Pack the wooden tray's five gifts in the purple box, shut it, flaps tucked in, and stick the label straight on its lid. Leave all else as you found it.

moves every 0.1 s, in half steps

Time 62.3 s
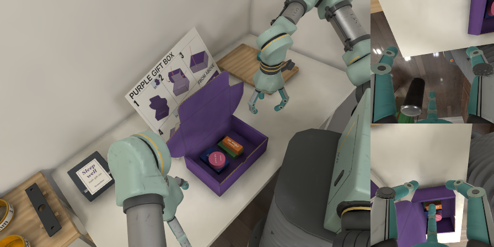C550 R545663403499600499506499400064t500460646i535519646m465520646e591596453 L470640301500600500545500589142t500582647i571459647m429459647e489595235

R548498615502492500500
R532502621502490500500
R518506624502490498500
R504512626502492498500
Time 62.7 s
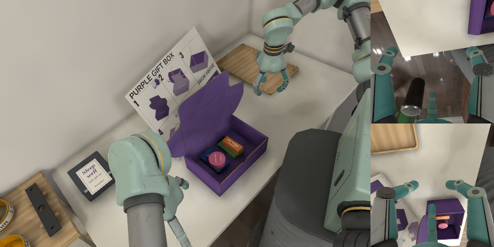C550 R550664425499600499512499401064t500460646i535519646m465520646e612603458 L470640301500600500545500589142t500582647i571459647m429459647e489595235

R492516626502492500500
R484518626502492500500
R480518626502492500500
R482520624504492500500
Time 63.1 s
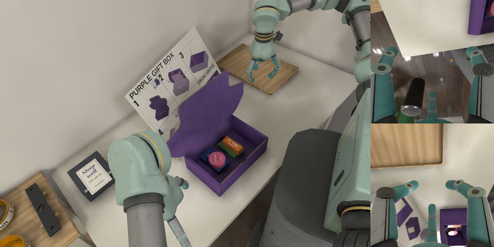C550 R547668448500600498517498401064t500460646i535519646m465520646e617608459 L470640301500600500545500589142t500582647i571459647m429459647e489595235

R484520624504492500500
R490518626502492500500
R496518626502492500500
R506516626e482520506
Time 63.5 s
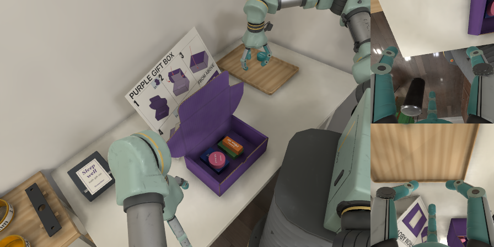C550 R546672470500600498522498402064t500460646i535519646m465520646e616610460 L470640301500600500545500589142t500582647i571459647m429459647e489595235

R518514622e486524506
R536510619
R552508611
R568504603
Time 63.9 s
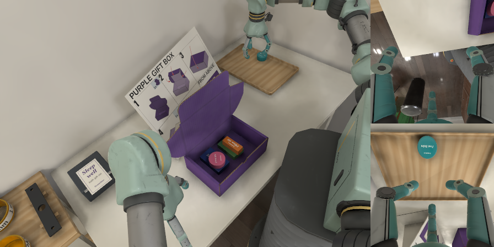C550 R552675492500600499523499403064t500460646i535519646m465520646e615614461 L470640301500600500545500589142t500582647i571459647m429459647e489595235

R576504595
R567504575e510518502
R549506553
R528504526
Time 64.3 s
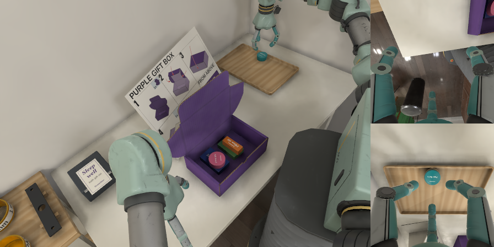C550 R563676506499600499522499403064t500460646i535519646m465520646e618617461 L470640301500600500545500589142t500582647i571459647m429459647e489595235

R512500510
hold
hold
hold
hold
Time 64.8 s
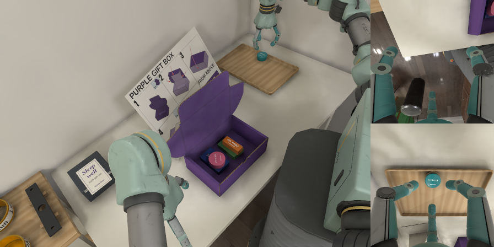C550 R563676506500600500523500403064t500460646i535519646m465520646e618617461 L470640301500600500545500589142t500582647i571459647m429459647e489595235

hold
R498494494
hold
hold
hold
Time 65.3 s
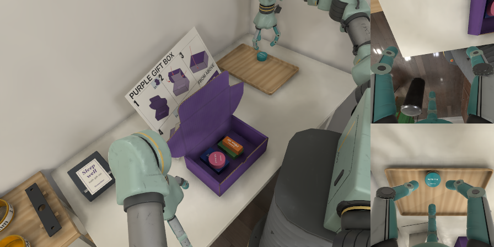C550 R563676506500600500523500403064t500460646i535519646m465520646e618617461 L470640301500600500545500589142t500582647i571459647m429459647e489595235

R504514496t500502500i498499500m502499500
R506532496i497499500m503499500
R506550496t500506499i492496499m508496499
R504554498t500501500i499500500m501499500
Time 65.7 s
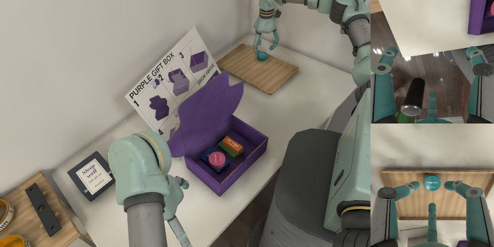C550 R564683506500600500522500403056t500464646i530517646m469518646e619619461 L470640301500600500545500589142t500582647i571459647m429459647e489595235

R504552498t500505499i495497499m505497499
R504542496t500498501i503502501m498501501
R502530496502502500500
R502518496i503502501
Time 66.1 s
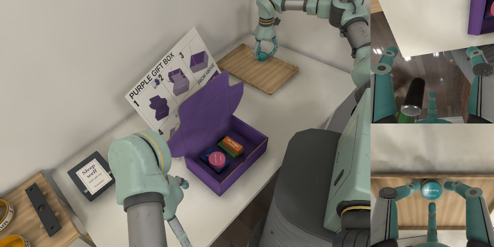C550 R564691506500600500522500402058t500463647i532518646m469518646e619623462 L470640301500600500545500589142t500582647i571459647m429459647e489595235

R502510498t500499500
hold
hold
hold
Rt500504500i496498500m504498500
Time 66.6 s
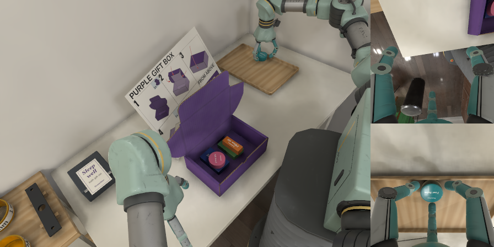C550 R564692506500600500522500402059t500462646i532519647m468518647e619624462 L470640301500600500545500589142t500582647i571459647m429459647e489595235

Rt500512500i490494500m510494500
Ri490494500
Rt500503499i496498499m504498499
Rt500504498i493496497m508496497
Rt500508497i488493495m512493495
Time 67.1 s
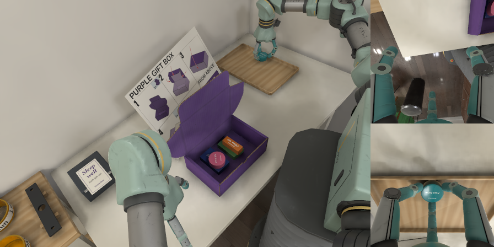C550 R564692506500600500522500402044t500470646i526515646m474515647e619624462 L470640301500600500545500589142t500582647i571459647m429459647e489595235

R500492498t500509497
R500472496i489494496
R498446494
R494416484
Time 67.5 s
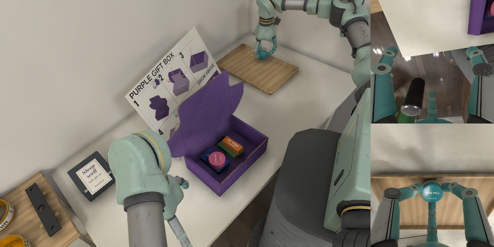C550 R564688506500600500522500402042t500471646i525514646m475514646e619622462 L470640302500600500545500589142t500582647i571459647m429459647e489595235

R486398470
R469402441
R453418415
R446434395
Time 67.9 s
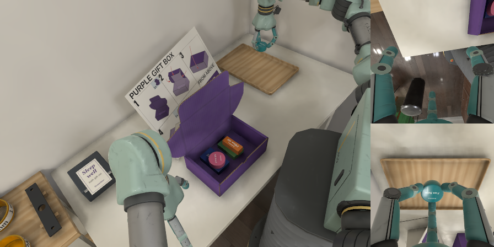C550 R559672497500600501522501402042t500471646i525514646m475514646e620616461 L470640301500600500545500589142t500582647i571459647m429459647e489595235

R446444387
R452452383e484472496
R460460377e486474496
R474466372
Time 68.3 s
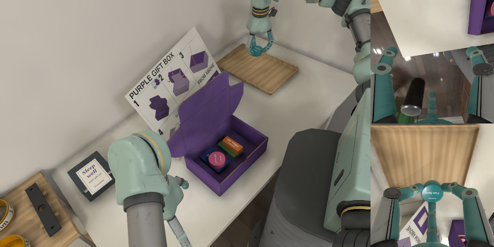C550 R550663476500600501522501402042t500471646i525514646m475514646e619612460 L470640301500600500545500589142t500582647i571459647m429459647e489595235

R484474368
R492480366
R498486366
R504490364
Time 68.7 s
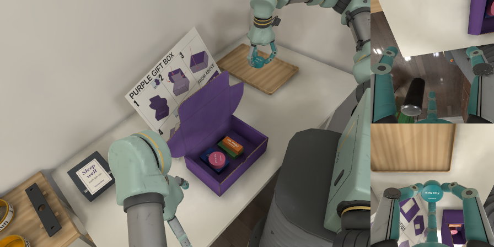C550 R548659452500600501522501402042t500471646i525514646m475514646e618610459 L470640301500600500545500589142t500582647i571459647m429459647e489595235

R506492364
R506496364
R502498364e448476495
R494500366
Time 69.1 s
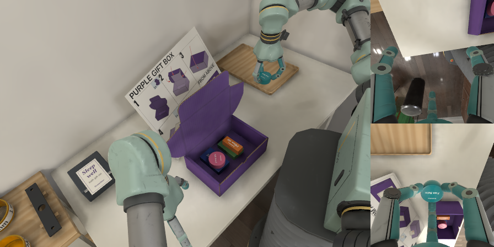C550 R549659428500600501522501402042t500471646i525514646m475514646e612607459 L470640301500600500545500589142t500582647i571459647m429459647e489595235

R482500366
R468502369
R452502373
R438502381
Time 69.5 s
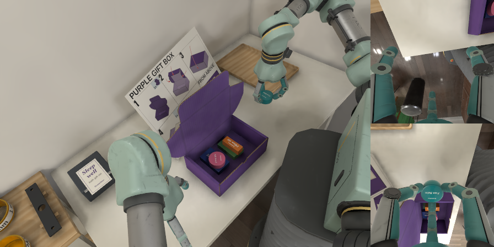C550 R545659405500600502522501402042t500471646i525514646m475514646e592602455 L470640301500600500545500589142t500582647i571459647m429459647e489595235

R424504389
R412504399e365488440
R401506406e373492432
R395506416e385492426
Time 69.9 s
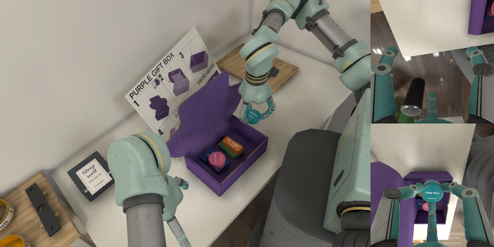C550 R529660386501600501522501402042t500471646i525514646m475514646e567599444 L470640301500600500545500589142t500582647i571459647m429459647e489595235

R393506420e393502424
R393506424498500502500i490493496m511493496e401506420
R397506426
R415506441
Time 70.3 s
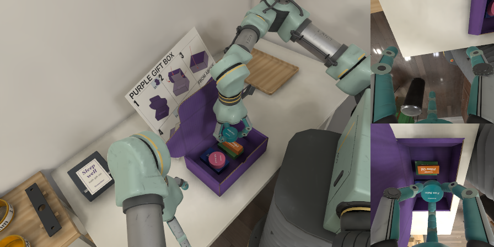C550 R510662371501600500522500402042t500471646i525514646m475514646e549599429 L470640301500600500545500589142t500582647i571459647m429459647e489595235

R437502457
R466500477
hold
hold
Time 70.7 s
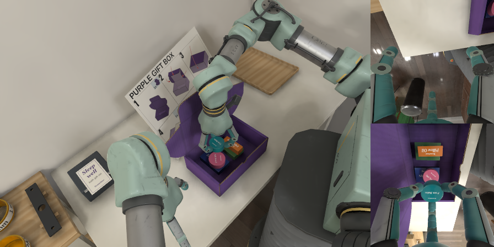C550 R501663365500600500522500402042t500471646i525514646m475514646e543599422 L470640301500600500545500589142t500582647i571459647m429459647e489595235

hold
hold
hold
hold
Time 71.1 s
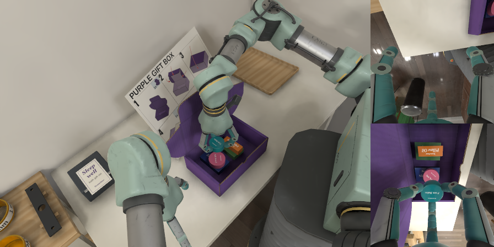C550 R501663365500600500522500402042t500471646i525514646m475514646e543599422 L470640301500600500545500589142t500582647i571459647m429459647e489595235

R504498502
R504498504
R504498504
hold
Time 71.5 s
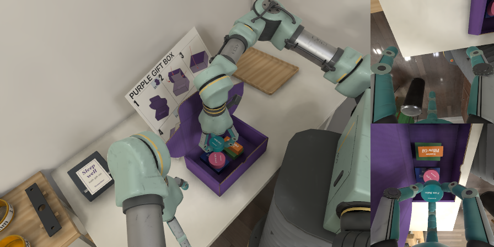C550 R501663366500600500522500402042t500471646i525514646m475514646e543599422 L470640301500600500545500589142t500582647i571459647m429459647e489595235

hold
R502518502
R500540502
R498562502
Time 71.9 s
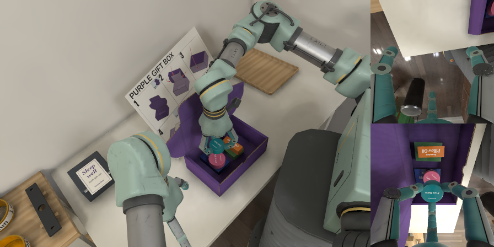C550 R501668366500600500522500402042t500471646i525514646m475514646e542602423 L470640301500600500545500589142t500582647i571459647m429459647e489595235

R498568502
R502564502
R504550500
R504532500
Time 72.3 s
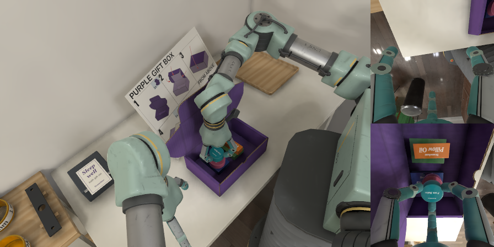C550 R501679366500600500522500402042t500471646i525514646m475514646e540609424 L470640301500600500545500589142t500582647i571459647m429459647e489595235

R502520500
hold
hold
hold
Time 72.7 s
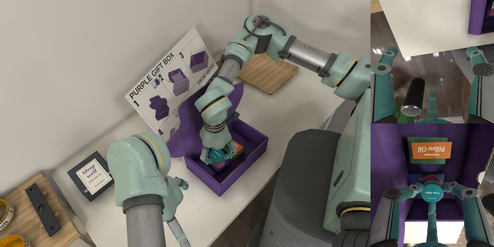C550 R500681366500600500522500402042t500471646i525514646m475514646e539611424 L470640301500600500545500589142t500582647i571459647m429459647e489595235

Rt500506498i492495497m508494497 L502496504504494498500t500496500i496502500m504502500
Rt500502499i497498499m503498499 L500494510508486496500t500488500i489506500m511506500
R504496500t500499500i501500500m499500500 L498492516514476492500t500488500i490506500m510506500
R504492500t500498500i502501500m498501500 L498492520516470488500t500490500i491506500m509506500
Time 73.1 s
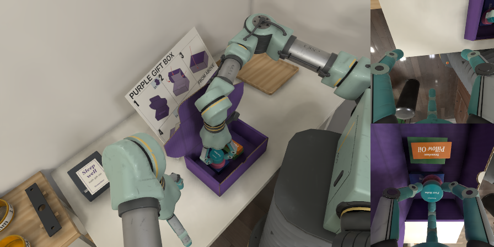C550 R500681366500600500522500402044t500469646i526514646m474514647e539611424 L470639303503600506536493593124t500570647i561465647m439465647e488596234

R504474500t500497500i503502500m497502500 L498492522520466486500t500494500i491506500m509506500
R504456498502496502500t500496500i504502500m497502500 L498492522520464484500t500495500i490506500m510506500
R510448484504484504500t500496500i504503500m495503500 L498492522520464482500t500495500i490505500m510505500
R521452466504470506500 L498492522518464482500t500494500i490505500m510505500
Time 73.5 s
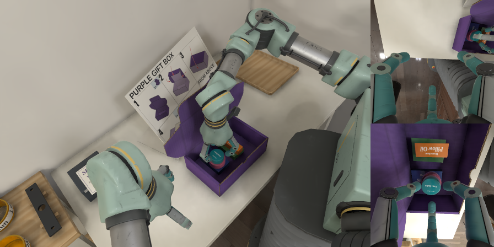C550 R501674364498600501527502404054t500465646i530517646m470516647e540607423 L469638307510597520513479597103t500563647i550471647m450471647e487600233

R531464446506460508500m498502500 L496492524518464480500t500493500i490505500m510505500
R537472435508458510500i501501500 L496490524516466480500t500492500i490506500m510506500
R537476429508456510500m500501500 L498490524516466478500t500491500i490506500m510506500
R531472432508456508500 L498492524516466476500t500491500i490506500m510506500
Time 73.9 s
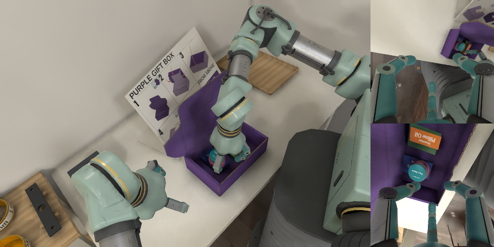C550 R507669353492600504551508415056t500464646i531518646m469518647e538600416 L468637312517593533488469594079t500554647i538478647m462478647e486605232

R515456454508456508500 L498492524516466476500t500491500i490506500m510506500
R500442482510458508500 L498492524514468474500t500491500i495503500m505503500
R492432512510458508500 L498492524514468474500t500488500i496503500m504503500
R491432534512458506500 L500490524514470472500t500488500
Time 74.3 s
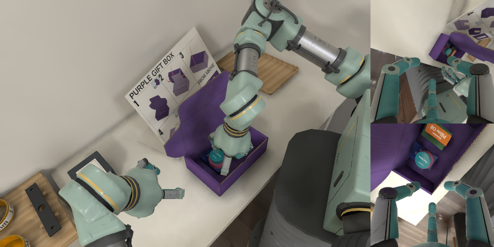C550 R507659350485599508572516432056t500464646i531518646m469518647e539592410 L467636316523586546464464586059t500541647i531482647m469482647e485609232

R493434550512458506500 L498490524512470472500t500495499i491505498m509505498
R497442554512460506500 L498490524512470470500t500497500i499500500m501500500
R499468544512466506500 L498492524512470470500t500498500
R500494530510474504500 L498492524513472468500
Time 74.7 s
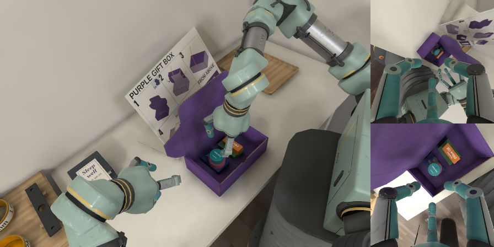C550 R505651359479597510585523453056t500464646i531518646m469518647e547584415 L466634321529577557442466574052t500536647i529483647m471483647e484613231

R500506514 L498492522511474468500
L498492522511474466500
L498492522511474466500
L500492524511476464500
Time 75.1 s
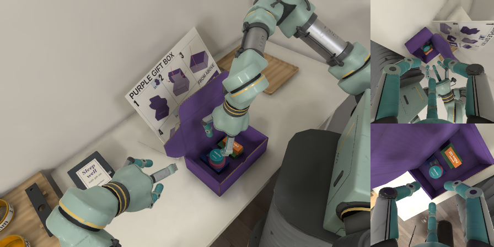C550 R505652360478597511587524456056t500464646i531518646m469518647e547584416 L465633325534566567425476561053t500535647i530483647m470483647e483617231

L500492524509478464500
R504498500 L500492524509478462500e494516506
L498490524509480462500
L498490524509480462500
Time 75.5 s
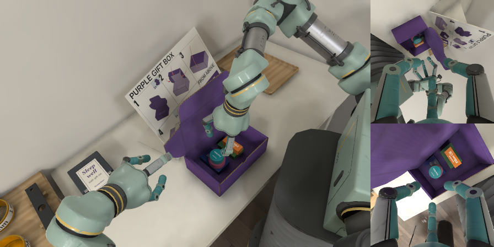C550 R505652360478597511587524456056t500464646i531518646m469518647e547584416 L464631330539553575414492550053t500535647i530483647m470483647e482620231

L498490524509482462500
L498492524507482460500
L498492524507484460500
L498492524507486460500
